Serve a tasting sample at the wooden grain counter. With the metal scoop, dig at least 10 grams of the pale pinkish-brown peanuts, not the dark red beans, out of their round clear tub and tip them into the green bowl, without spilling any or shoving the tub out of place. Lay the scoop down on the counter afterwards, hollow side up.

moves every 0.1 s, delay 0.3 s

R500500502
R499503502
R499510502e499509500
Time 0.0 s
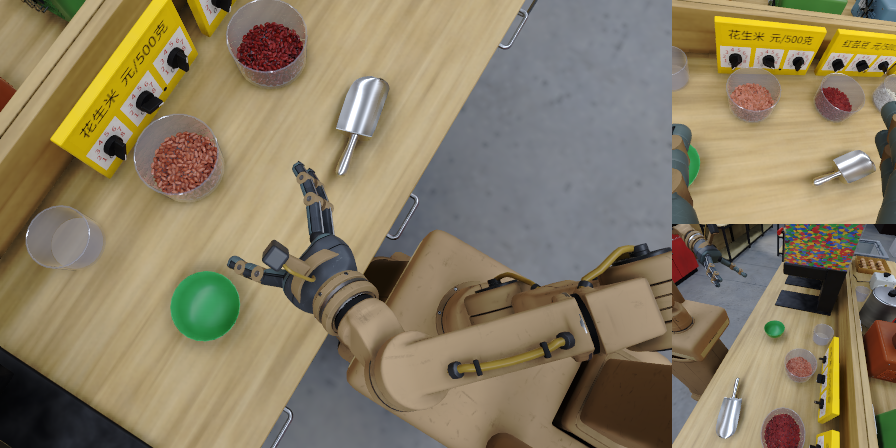C579 R485642277444550566562472573106t500437622i510562623m490562623e568610254

R500518502e500518500
R500522501e500522500
R499522501e500521500
R499519502e500521500
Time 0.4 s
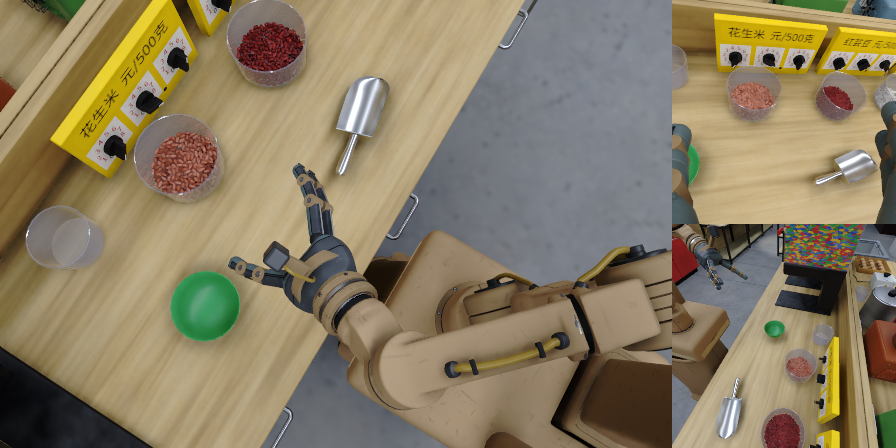C579 R485647277444550566562472573106t500437622i510562623m490562623e568614254

R500512502e500516500
hold
hold
hold
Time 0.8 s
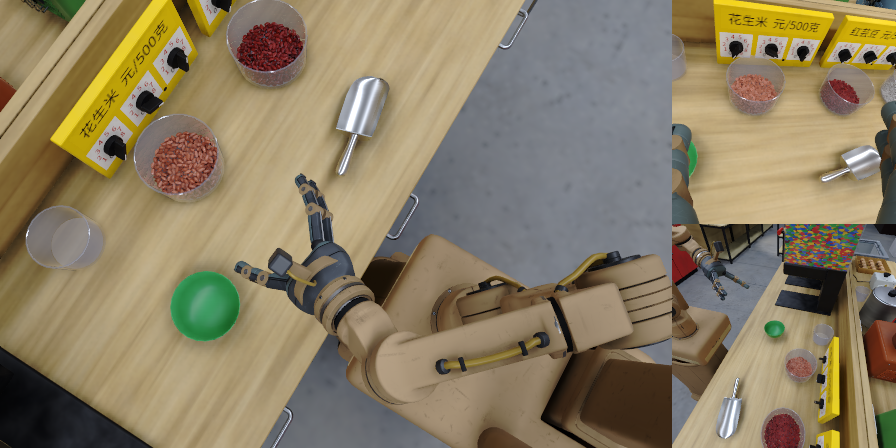C579 R485655277444550566562472573106t500437622i510562623m490562623e568623254

R499501502
hold
R500503503500500498500t500505500i500495500m500495500
R502507505501499493500t500510500i500490500m500490500
R503511506502498488500t500512500i500489500m500489500
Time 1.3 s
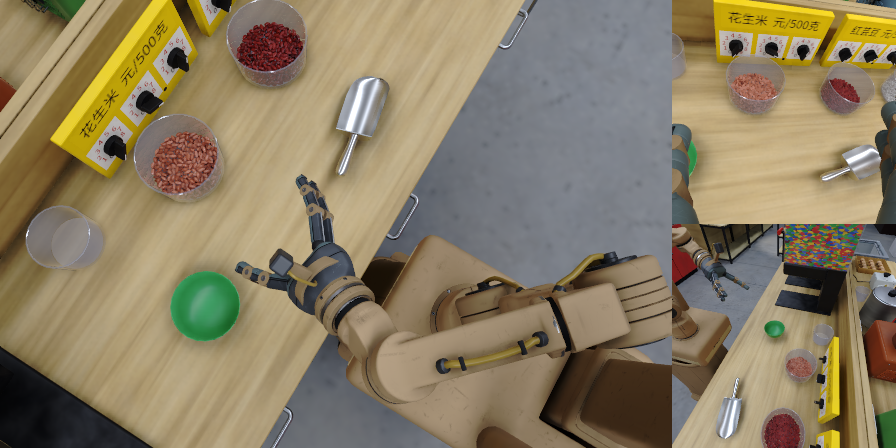C579 R485655277444550566562472573106t500437622i510562623m490562623e568623254

R504513507502497485500t500510499i500490499m500490499
R505515508502497483500t500508499i500490499m500490499
R506515509502497482500t500506500i500489500m500489500
R506515508501496482500t500506500i500488500m500488500
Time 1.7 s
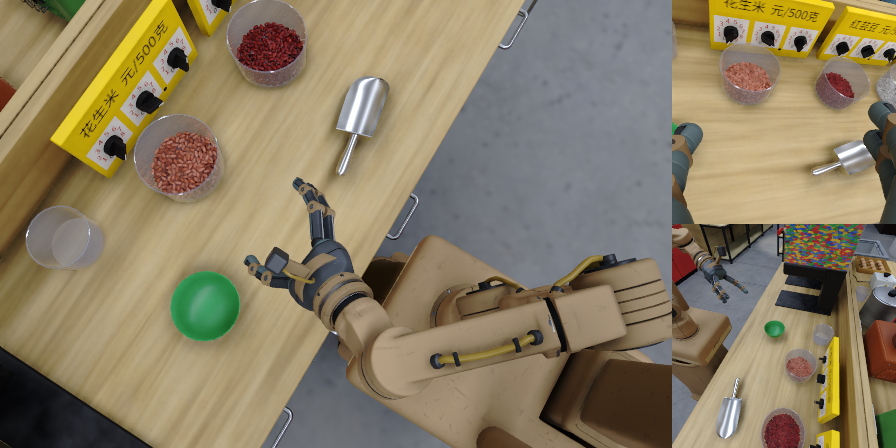C579 R486658278449555566556463574091t500447623i510552624m490552624e566622253

R506515508500496482500t500506500i500487500m500487500
R507514508500495482500t500507500i500488500m500488500
R508514507499494483500t500508500i500488500m500488500
R508514507498494483500t500508500i500488500m500488500
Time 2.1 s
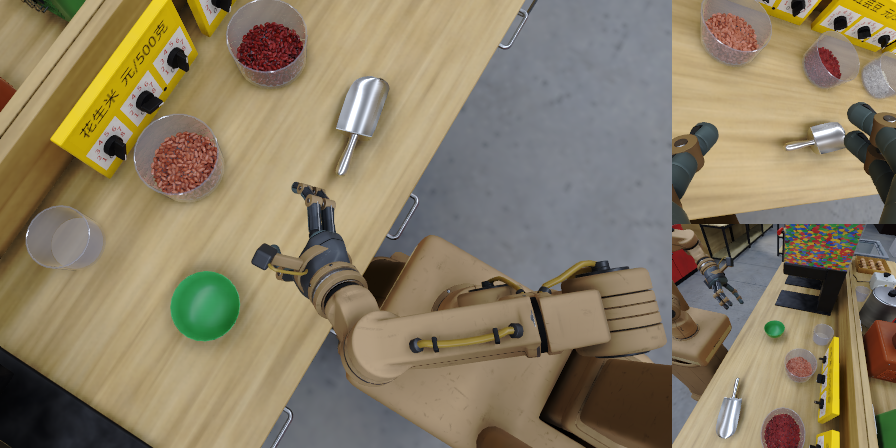C579 R489665281462566565540448576070t500455622i510539623m490539623e563622252

R508513507497494483500t500508500i500495500m500495500
R508513506496494483500t500509500i500495500m500495500
R508513506495493484500t500511500i500497500m500497500
R508512506494492485500t500502500
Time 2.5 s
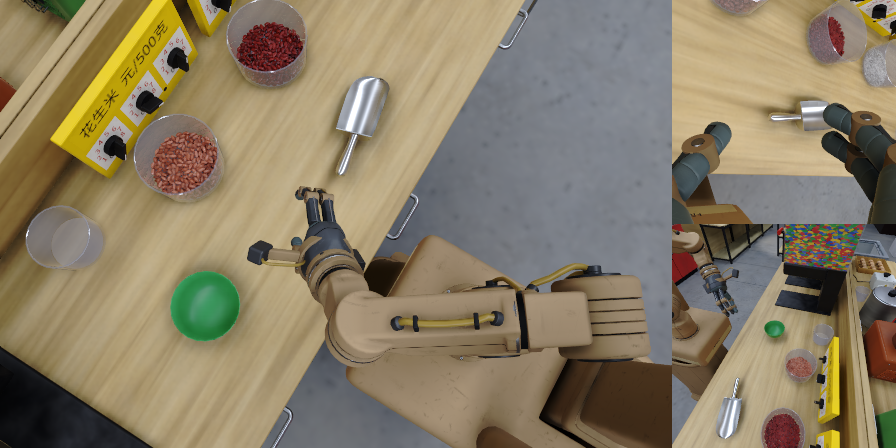C579 R493671284473574561521442579051t500462622i510527623m490527623e560621251

R509511505493492485500t500511497i500489497m500489497
R508511505492491486500t500504500i500499500m500499500
R507511505491491487500t500507499i500496499m500496499
R507510504491490488500t500501501i500504501m500504501
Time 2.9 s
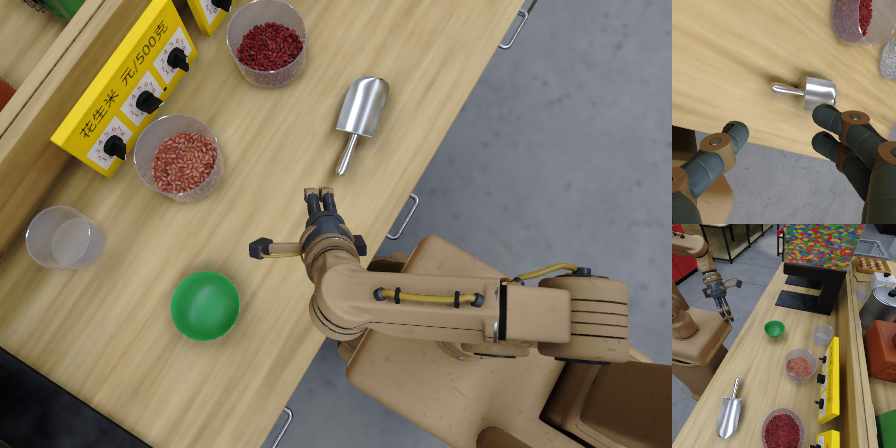C579 R497677285487584553498446584036t500472622i510523623m490523623e557621251

R507509503490489490500
R506509504489489491500
R505508504488489492500
R504507504488488494500
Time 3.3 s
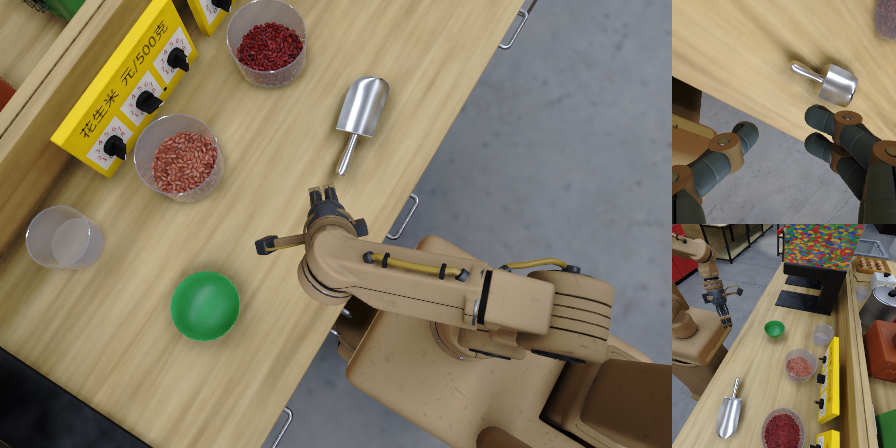C579 R500682286498592540476461589026t500478621i510519622m490519622e553621251

R504507504488487495500
R503507504488487497500
R502506505487487499500
R501505506487487501500
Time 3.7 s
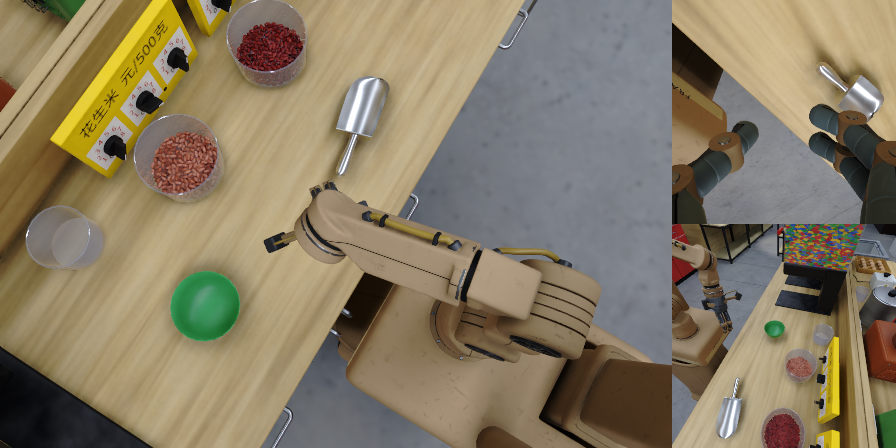C579 R503686287503598521455483588029t500477622i510521623m490521623e549622254

R500505507488487502500
R499505508489487504500
R498505509489487506500
R498506511490487508500
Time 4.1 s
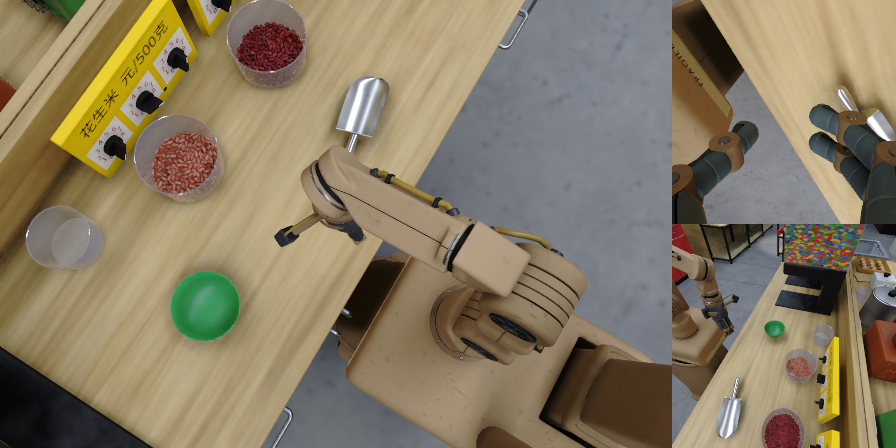C579 R504688288502600504440498580030t500477622i510521623m490521623e546622257

R497506513491488510500
R497506515493488511500
R497506517494488512500
R498507518495489513500
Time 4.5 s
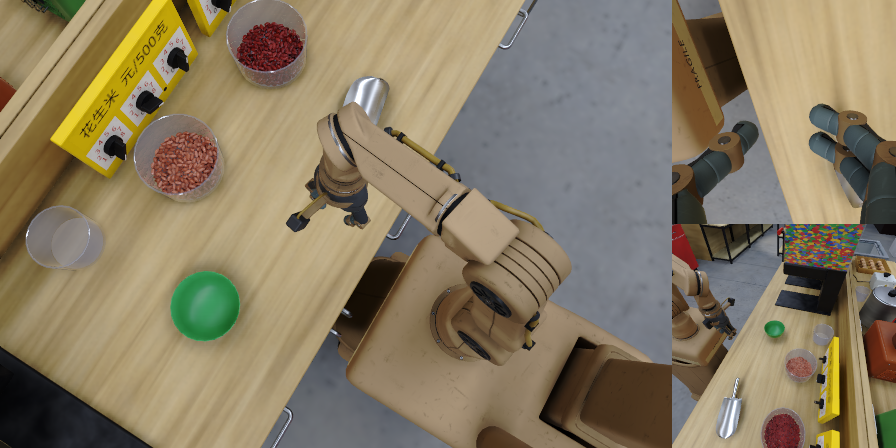C579 R503691292492598485424504565030t500477622i510521623m490521623e543624264

R499509520496490514500
R500510522498491515500
R501512524500492516500
R502514526501493517500
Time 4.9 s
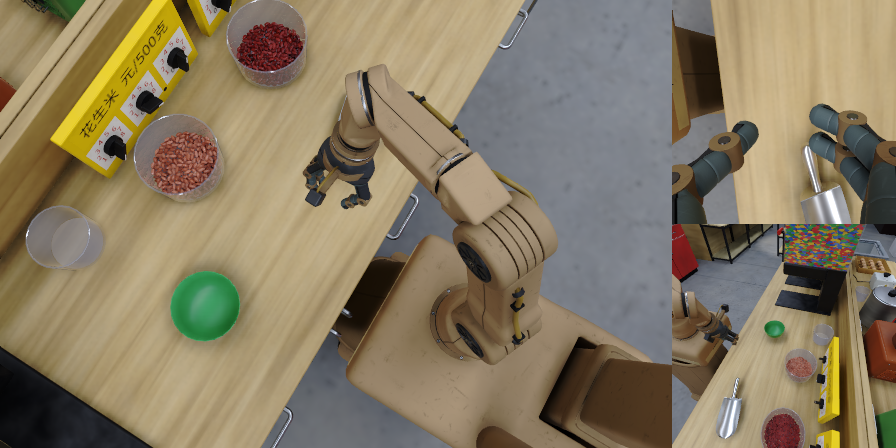C579 R502693298479594474415495552030t500477622i510521623m490521623e542626270

R504517527503494517500
R507520529505495516500
R509523530506496516500
R511526529507498515500
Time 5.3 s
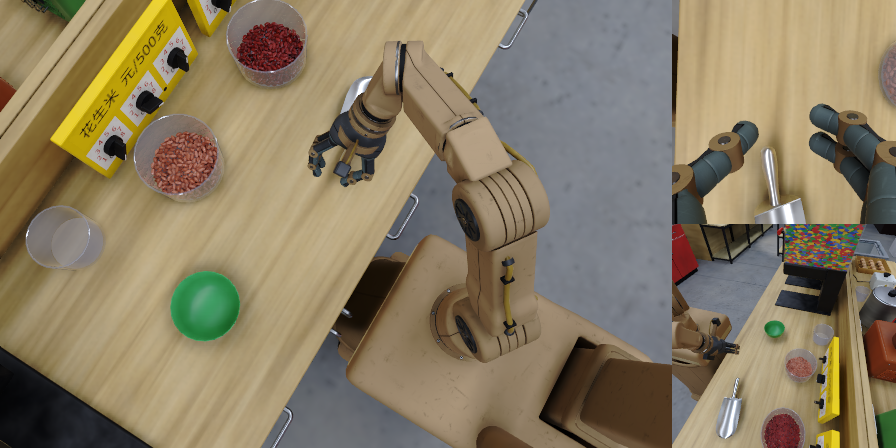C579 R502699309458585469413472540030t500477622i510521623m490521623e544632282

R513528527509499514500
R515528525509500512500
R515528522508502509500
R513526517508502507500
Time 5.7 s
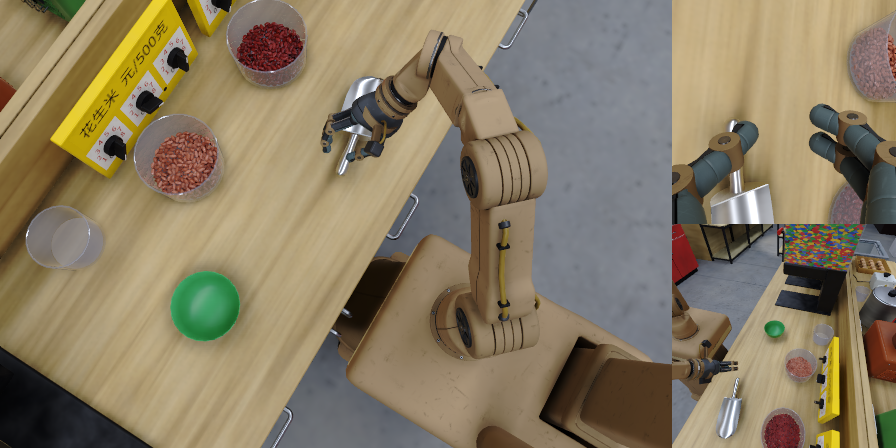C579 R505708320442576472420451533030t500477622i510521623m490521623e547638291

R512523513507502505500
R509516509505502503500
R504507504
hold
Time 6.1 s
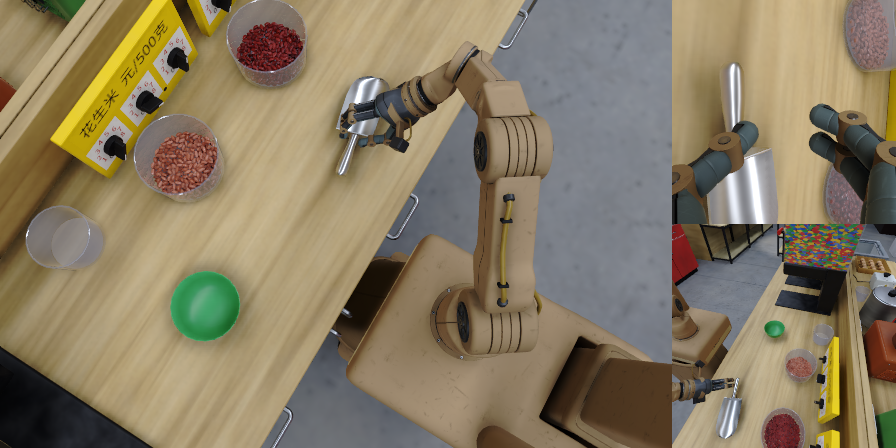C579 R512720330430569482429435527030t500477622i510521623m490521623e553647299

R499500500
hold
hold
R499507500
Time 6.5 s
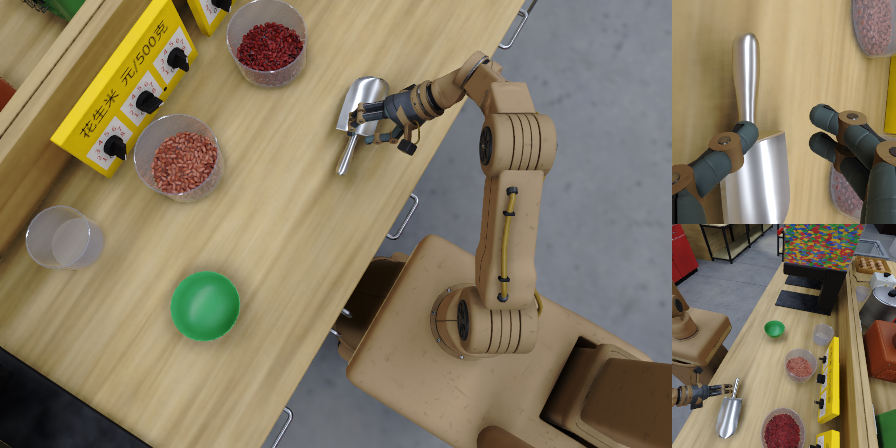C579 R514724332428568486432432525030t500477622i510521623m490521623e555650300

R498515500
R497519499499499500500
R497521499
R496520498
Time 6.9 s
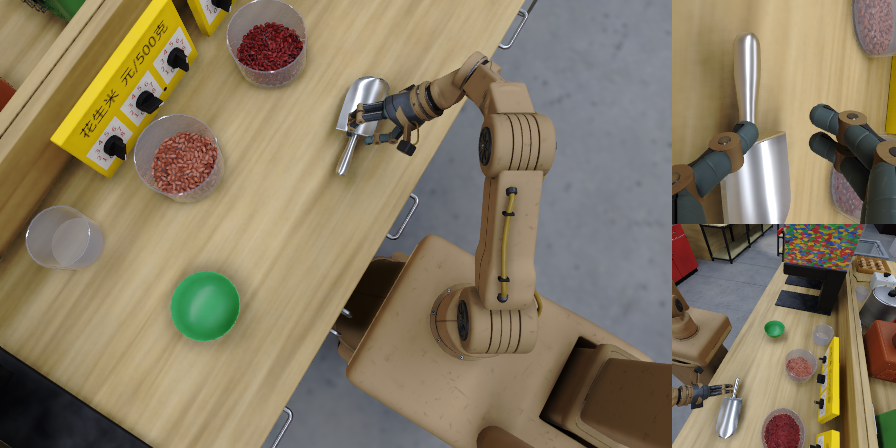C579 R514725332428568487431432525030t500477622i510521623m490521623e555650301

R495517498501500500500
R495514499
R494512499
R494509499
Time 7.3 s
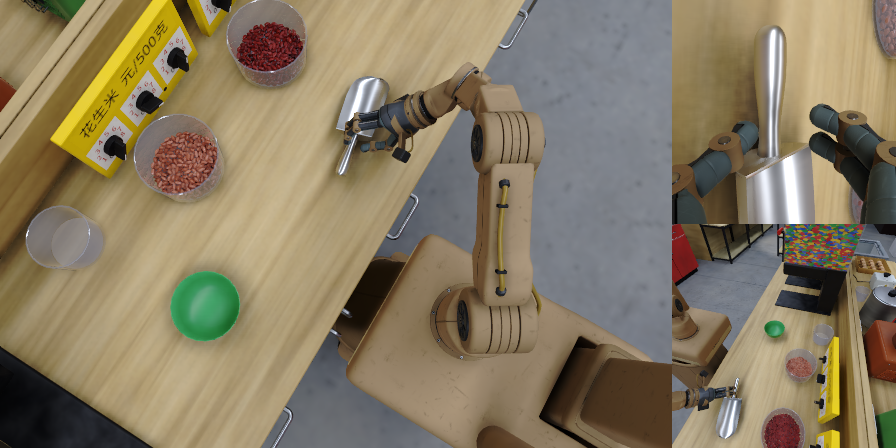C579 R513734331428567485431432525030t500477622i510521623m490521623e554656304

R495507499
R497506500t500498501
R497505500t500495501
R497504500t500493502
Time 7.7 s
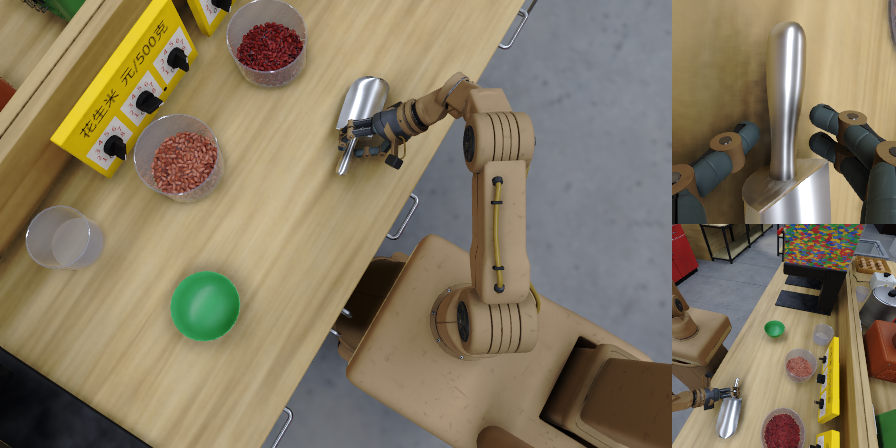C579 R510739331428568486431432524028t500479621i510521623m490521623e553660305

Rt500491503
Rt500489503
Rt500488504
Rt500493503i500498500m500498500
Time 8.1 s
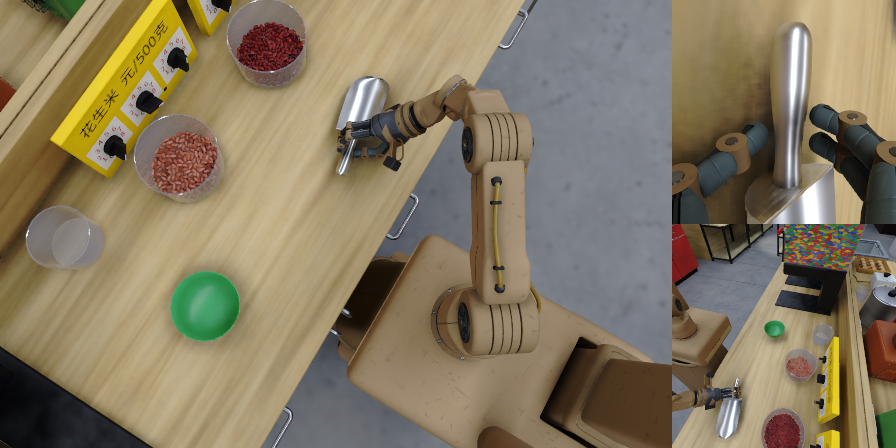C579 R510740331428568486431432524024t500484620i510521623m490521623e552660305

R499500500t500497502
R499497499t500504500i500494499m500494499
R500497498t500514495i500487496m500487496
R500498499t500525488i500479492m500479492
Rt500525486i500479491m500479491
Rt500523487i500477491
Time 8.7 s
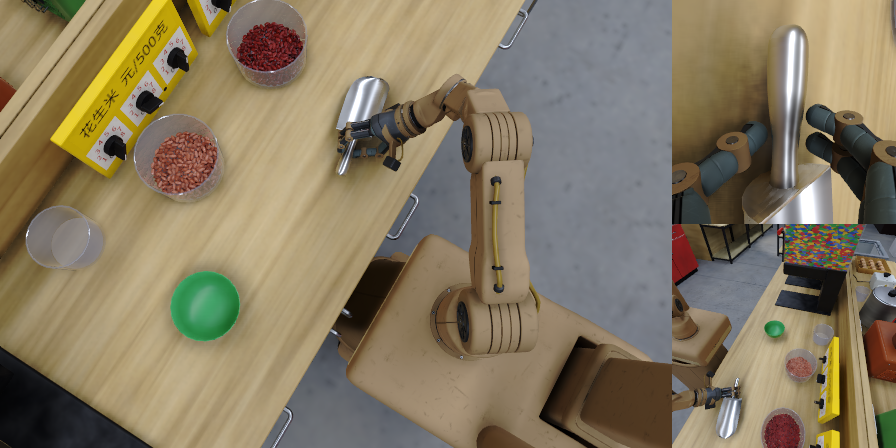C579 R510739330428568486431432524016t500486620i510517622m490516622e552659305

Ri500477490
hold
hold
hold
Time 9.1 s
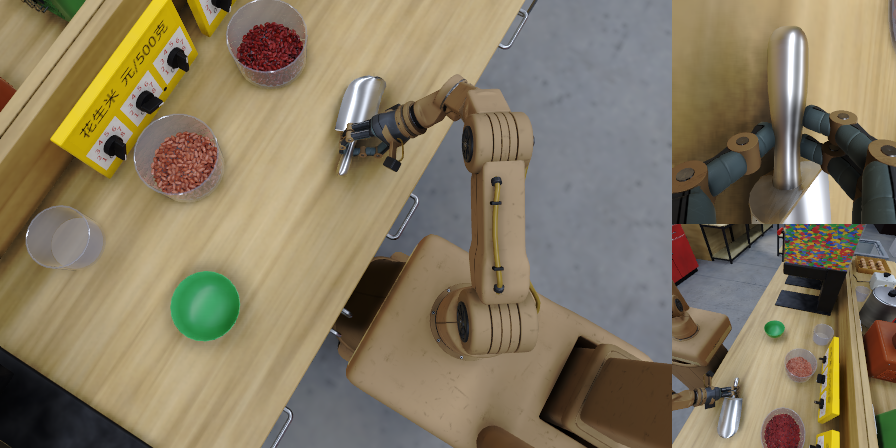C579 R510739330428568486431432524010t500489620i510516622m490512621e552659305

hold
R499494500
R496486500499500500500
R491477498497501502500
R485469496496503504500
R480463494494504505500
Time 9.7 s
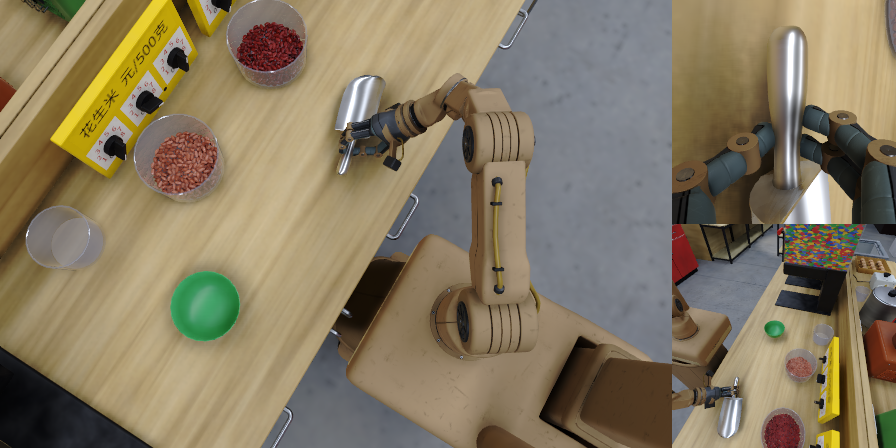C579 R510737330428568485431432525010t500489620i510515622m490512621e552658305

R475460493493504506500
R472459493492504507500
R471460493491505508500
R469465494490506509500
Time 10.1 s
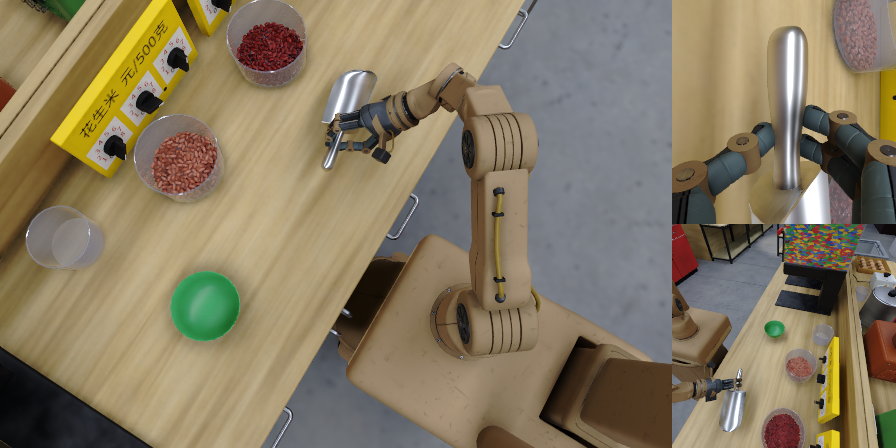C579 R502723328423562484436430533010t500489620i510515622m490512621e550650301

R467469494489506510500
R465473494487507511500
R465476494487507512500
R466477495487508512500
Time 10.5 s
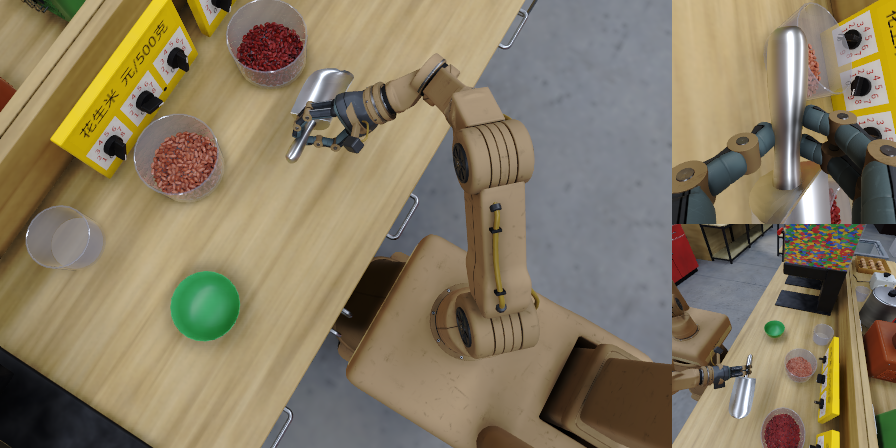C579 R487704325414549483450429550010t500489620i510515622m490512621e545643294

R467478497487508511500
R467480498487508511500
R468481498487508512500
R470481499487508512500
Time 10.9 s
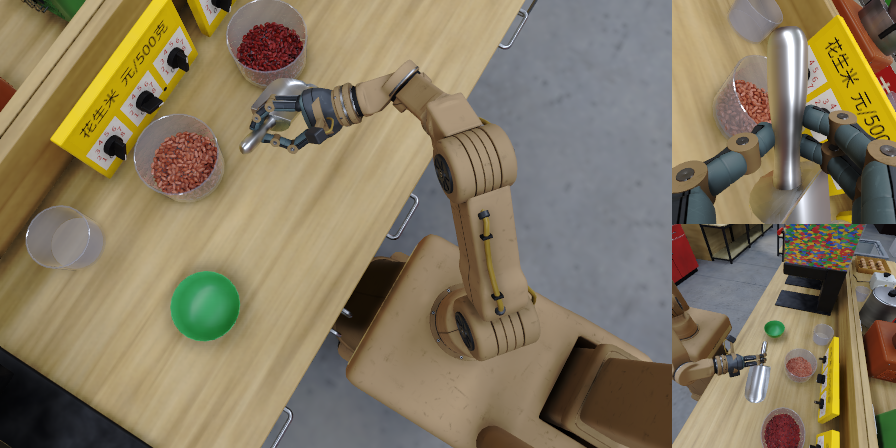C579 R473695322407533485466433566010t500489620i510515622m490512621e541642293

R471483499487508511500
R471485499487508511500
R470488499487508511500
R469492498487509511500
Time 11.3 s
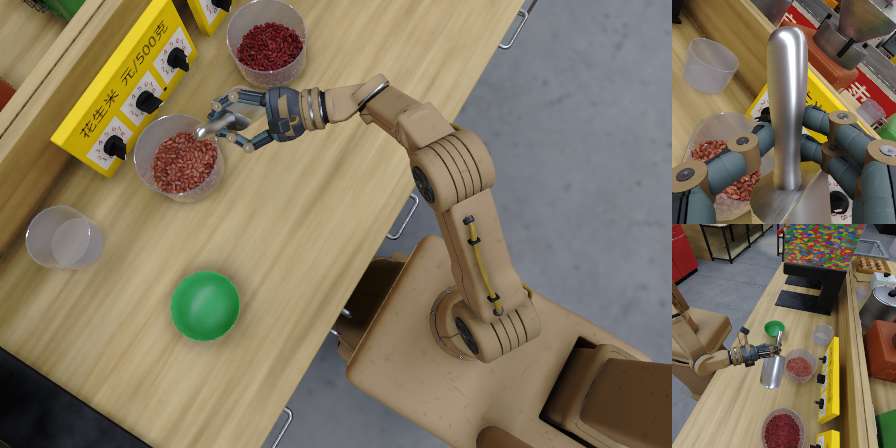C579 R457684322401512492487445583010t500490619i510515622m490512621e533643291

R468496497487509511500
R467498496487508511500
R467500495487508511500
R469501495487508511500
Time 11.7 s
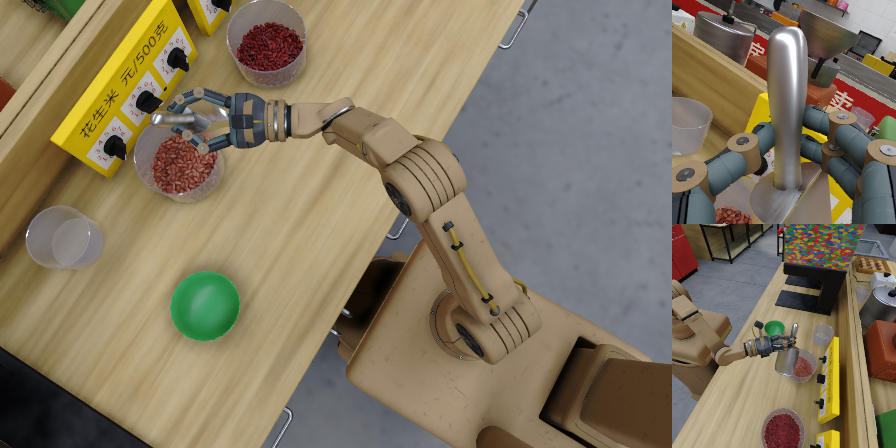C579 R445680321400496502503460591010t500490619i510515622m490512621e527646289

R470503496488508510500
R474504497489507509500
R480504497491506507500
R489502499495504504500
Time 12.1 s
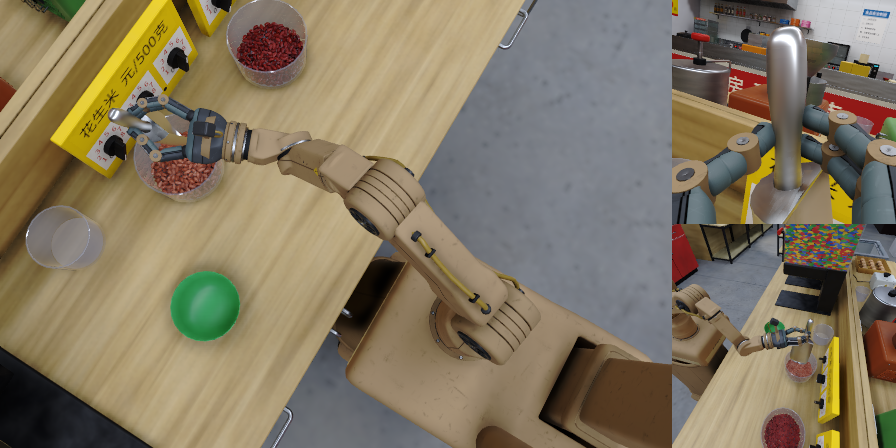C579 R429679319404480517521482596010t500490619i510515622m490512621e514655284

Rt500521488i500477489m500482492
R501501501
hold
hold
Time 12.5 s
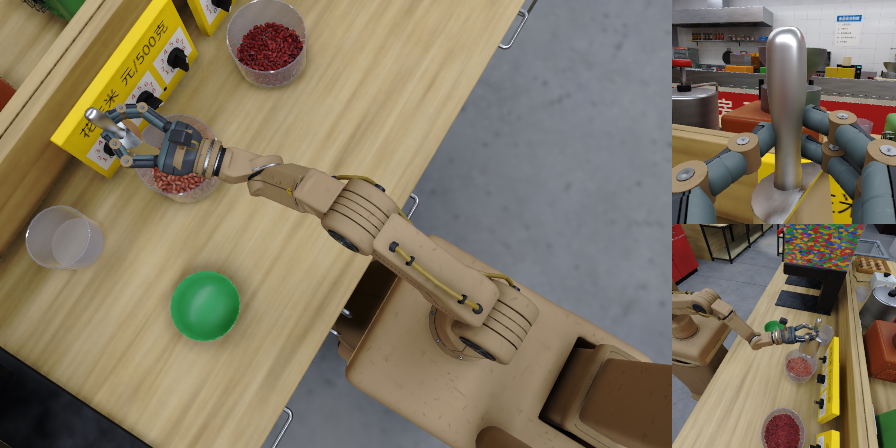C579 R423680318406475524527492596010t500490619i510515622m490512621e510660282

hold
hold
R501500502
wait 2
R501499501
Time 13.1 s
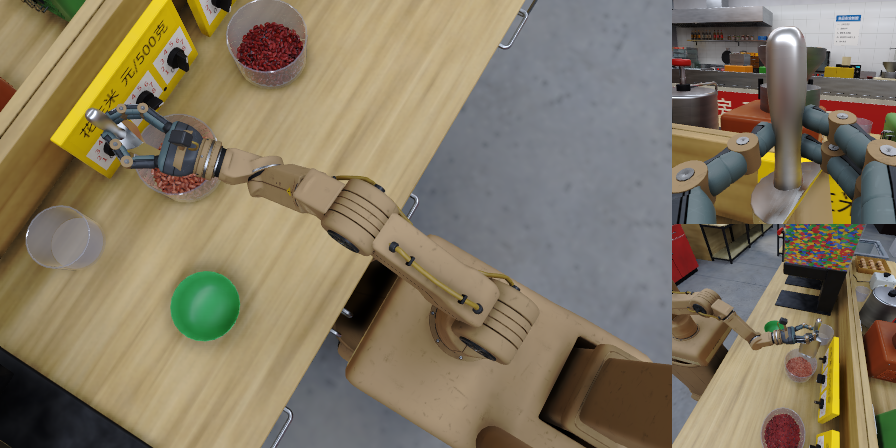C579 R423680318406475524527492596010t500490619i510515622m490512621e510660282

hold
R503504502498499502500
R507513503495496506500
R511522505493494509500
R512528507492493511500
R512528507492493511500
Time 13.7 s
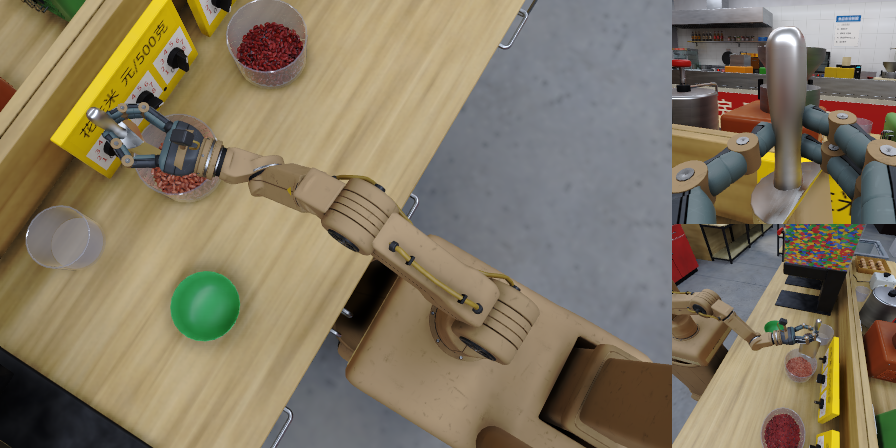C579 R424681318406474524526493596010t500490619i510515622m490512621e510661282

R511526506492493509500
R508519504494495507500
R504508502
R501502501
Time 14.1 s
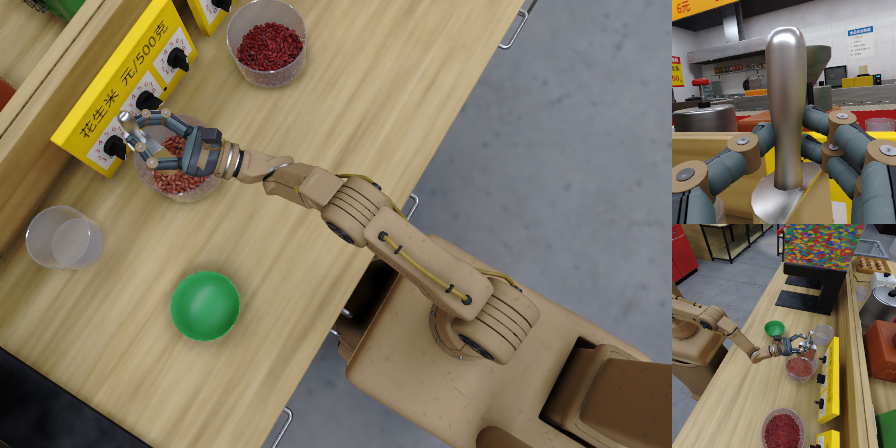C579 R429692320409462518517507598010t500490619i510515622m490512621e510676287

hold
hold
R501503502
R502507503
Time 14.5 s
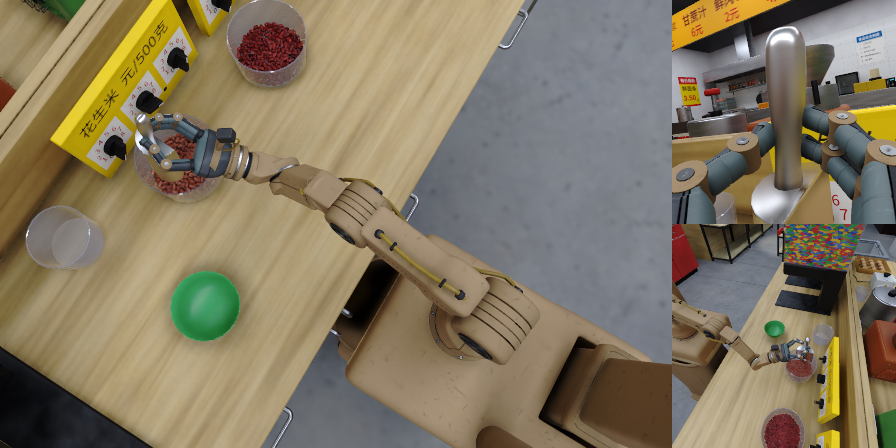C579 R431697321411457516511513598010t500490619i510515622m490512621e511684288

R504508504499500501500
R506508505t500521489i500476488m500481491
R507506507
R508504509
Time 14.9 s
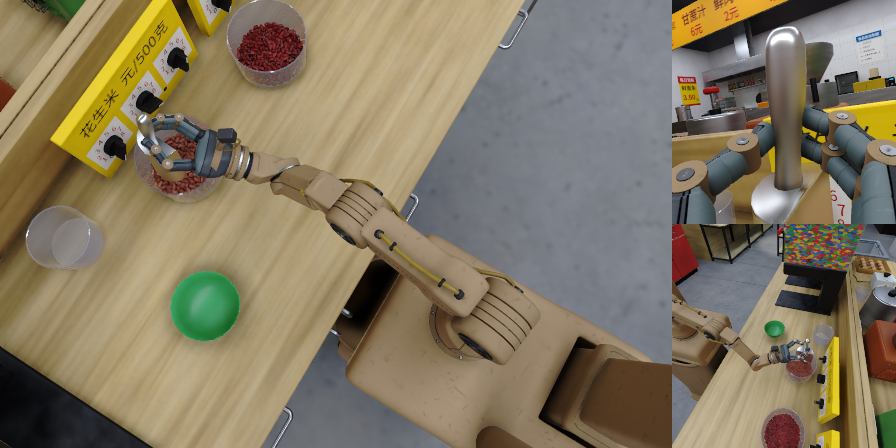C579 R431699322411457516512513598010t500490619i510515622m490512621e511687288

R509503510
R510502510500500499500
R509501510501500499500
R508502509
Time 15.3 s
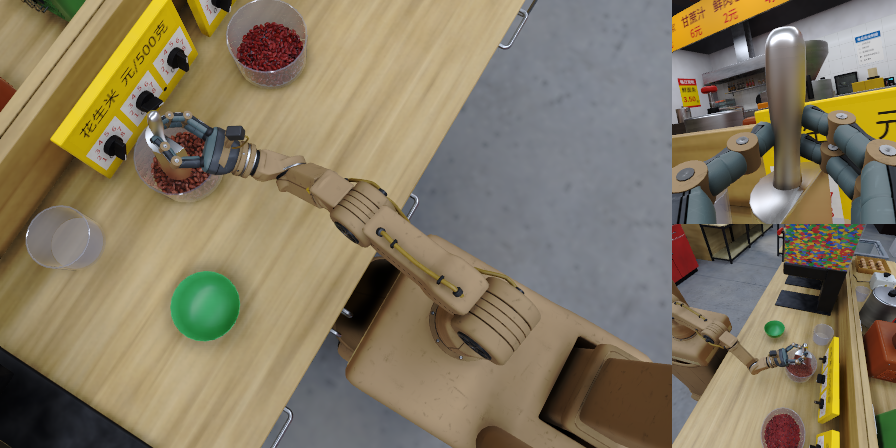C579 R434702325411457516511514598010t500489620i510515622m490511621e513690289

R508502509501499499500
R507501508501499498500
R506500507502500498500
R504499505503500497500
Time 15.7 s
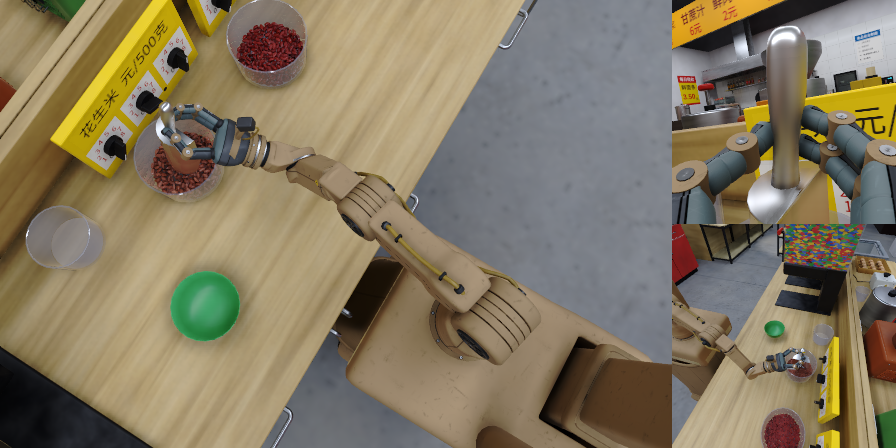C579 R438702328411458516511513598010t500489620i510515622m490511621e515690291

R500497500506498495500
R495495495509497493500
R490494491511497490500
R487494487512497489500
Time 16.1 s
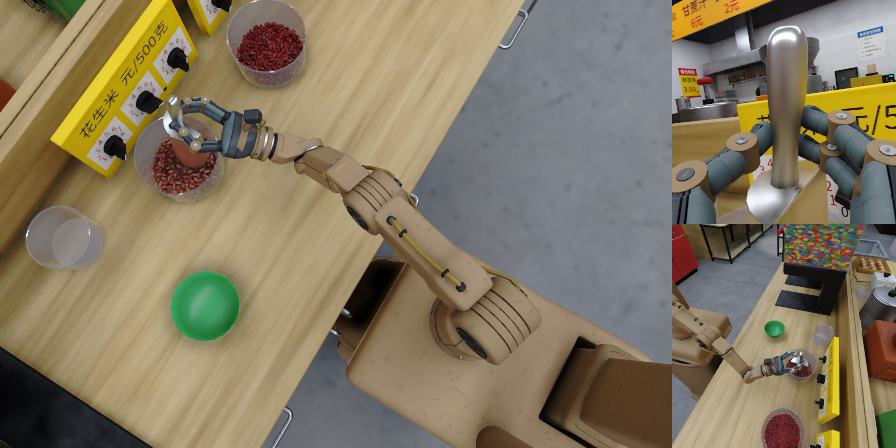C579 R440703330409461513510509599010t500489620i510515622m490511621e518688294

R486495484513496488500
R485496483514496488500
R486496483514496488500
R487498483514495488500
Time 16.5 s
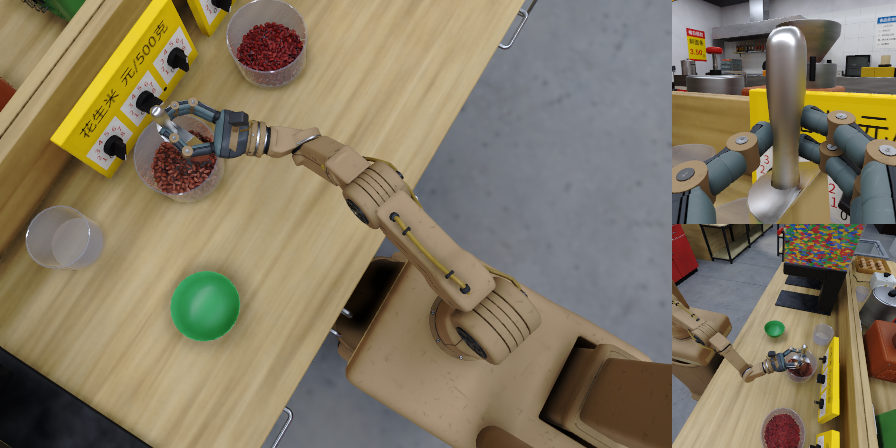C579 R435701325403474503506491599010t500489620i510515622m490511621e516679294

R488499483515495489500
R489500483515496489500
R490500484515496489500
R491500484515496490500
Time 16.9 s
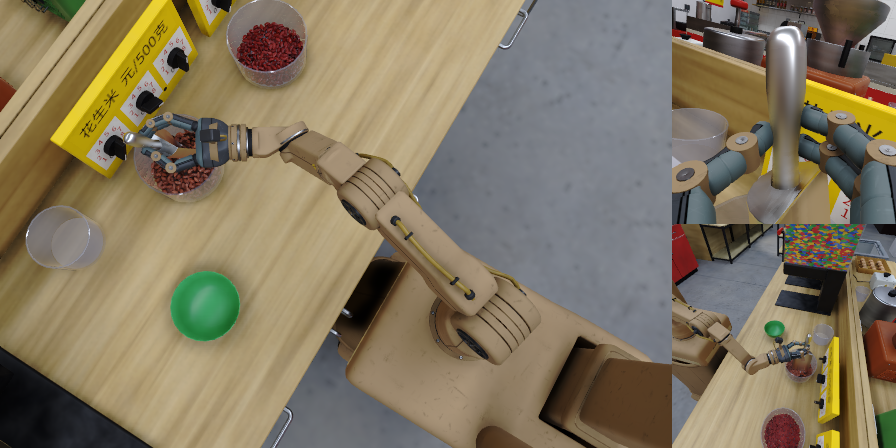C579 R429700318401491494497472596010t500489620i510515622m490511621e515673292

R492501485515496490500
R493502485515496489500
R494502485515497490500
R494503485515497490500
